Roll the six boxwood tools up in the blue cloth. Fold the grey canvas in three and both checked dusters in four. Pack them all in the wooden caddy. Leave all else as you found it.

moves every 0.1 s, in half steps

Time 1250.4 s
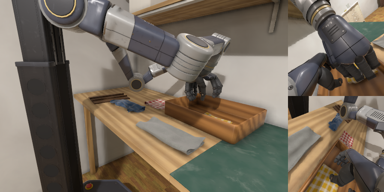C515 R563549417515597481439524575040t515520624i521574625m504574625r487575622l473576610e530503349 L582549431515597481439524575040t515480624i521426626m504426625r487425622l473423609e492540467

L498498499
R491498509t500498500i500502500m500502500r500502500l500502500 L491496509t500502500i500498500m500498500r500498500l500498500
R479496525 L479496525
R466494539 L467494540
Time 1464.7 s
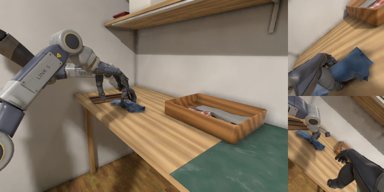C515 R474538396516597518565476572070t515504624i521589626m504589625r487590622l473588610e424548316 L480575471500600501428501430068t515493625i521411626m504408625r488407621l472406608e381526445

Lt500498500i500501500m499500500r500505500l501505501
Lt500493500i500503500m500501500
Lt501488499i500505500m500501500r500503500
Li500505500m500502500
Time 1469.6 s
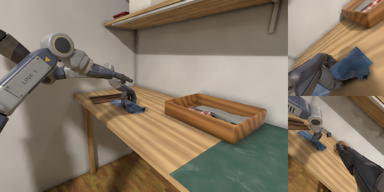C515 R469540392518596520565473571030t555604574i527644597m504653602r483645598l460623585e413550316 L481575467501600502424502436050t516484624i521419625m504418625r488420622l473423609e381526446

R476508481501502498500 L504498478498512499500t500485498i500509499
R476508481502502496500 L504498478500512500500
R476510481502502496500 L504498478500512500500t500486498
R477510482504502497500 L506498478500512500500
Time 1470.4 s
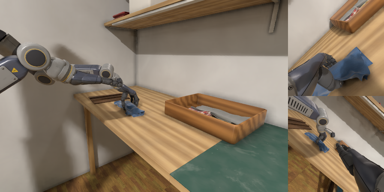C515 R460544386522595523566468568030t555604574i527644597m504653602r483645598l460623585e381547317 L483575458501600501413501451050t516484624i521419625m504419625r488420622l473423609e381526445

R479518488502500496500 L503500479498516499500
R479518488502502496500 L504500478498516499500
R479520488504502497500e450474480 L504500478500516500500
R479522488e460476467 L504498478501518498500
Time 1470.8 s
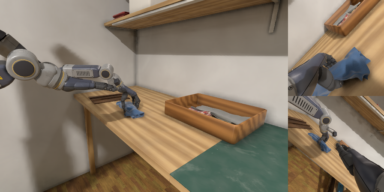C515 R456547384524594524566466567030t555604574i527644597m504653602r483645598l460623585e368541315 L484575454501600500408501461050t516484624i521419625m504419625r488420622l473423609e381527445

R479524488502500496500e464474465 L504498478500518500500
R478524490504502497500e464472469 L504500478500518500500
R478526490504502497500e463472475 L504500478500520500500
R481528489502500496500e468472480 L503500479500520500500
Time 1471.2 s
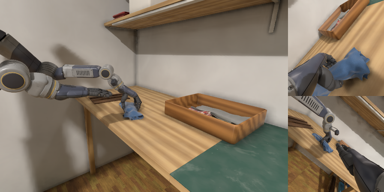C515 R451553381526593526566463565030t555604574i527644597m504653602r483645598l460623585e359535308 L486575449501600501403502476050t516484624i521419625m504419626r488420622l473423609e381526445

R485528490502500496500 L503500479500520500500
R486528493504502497500 L504500478500520500500
R486528493504502497500 L504500478500520500500
R490526493504502497500 L504500478498518499500
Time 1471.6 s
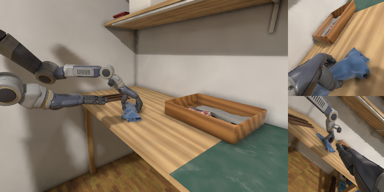C515 R448560380529592528565460564030t555604574i527644597m504653602r483645598l460623585e354529303 L487575444501600501400502492050t516484624i521419625m504419626r488420622l473423609e382525445

R493526497 L504500478498518499500
R495526497502500496500 L503500479500518500500
R496516498 L502498487
L500498496500504500500
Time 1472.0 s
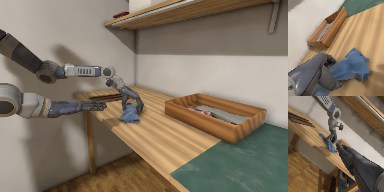C515 R448565379531591529565457563030t555604574i527644597m504653602r483645598l460623585e354528300 L488575441502600500400502503050t516484624i521419625m504419626r488420622l473423609e383525445

hold
hold
hold
L498500499
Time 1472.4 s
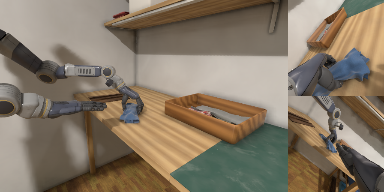C515 R448565379531591529565458563030t555604574i527644597m504653602r483645598l460623585e354528300 L488575440502600500400502504050t516484624i521419625m504419626r488420622l473423609e383525445

hold
hold
hold
hold
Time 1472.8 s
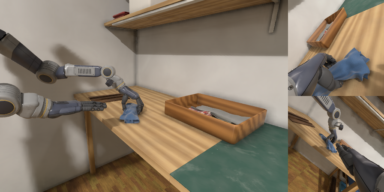C515 R448565379531591529565458563030t555604574i527644597m504653602r483645598l460623585e354528301 L488575440502600500400502504050t516484624i521419625m504419626r488420622l473423609e383525445

hold
hold
hold
hold
hold
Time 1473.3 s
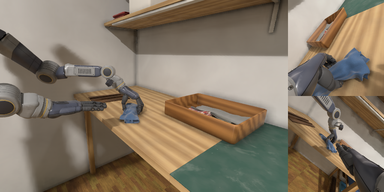C515 R448565379531591529565458563030t555604574i527644597m504653602r483645598l460623585e354528301 L488575440502600500400502504050t516484624i521419625m504419626r488420622l473423609e383525445

hold
hold
hold
hold
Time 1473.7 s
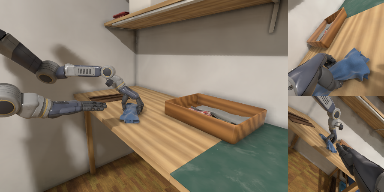C515 R448565379531591529565458563030t555604574i527644597m504653602r483645598l460623585e354528301 L488575440502600500400502504050t516484624i521419625m504419626r488420622l473423609e383525445

hold
hold
hold
hold
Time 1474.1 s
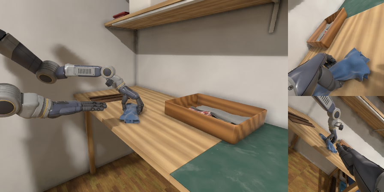C515 R448565379531591529565458563030t555604574i527644597m504653602r483645598l460623585e354528301 L488575441502600500400502504050t516484624i521419625m504419626r488420622l473423609e383525445

hold
hold
hold
hold
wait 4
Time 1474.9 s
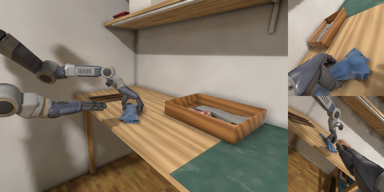C515 R448565379531591529565458563030t555604574i527644597m504653602r483645598l460623585e354528301 L488575441502600500400502504050t516484624i521419625m504419626r488420622l473423609e383525445

hold
hold
hold
hold
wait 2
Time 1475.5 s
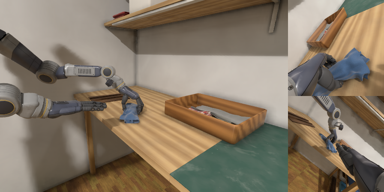C515 R448565379531591529565458563030t555604574i527644597m504653602r483645598l460623585e354528301 L488575441502600500400502504050t516484624i521419625m504419626r488420622l473423609e383525445

hold
hold
hold
hold
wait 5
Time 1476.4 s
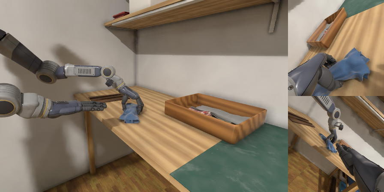C515 R448565379531591529565458563030t555604574i527644597m504653602r483645598l460623585e354528301 L488575441502600500400502504050t516484624i521419625m504419626r488420622l473423609e383525445

hold
hold
hold
hold
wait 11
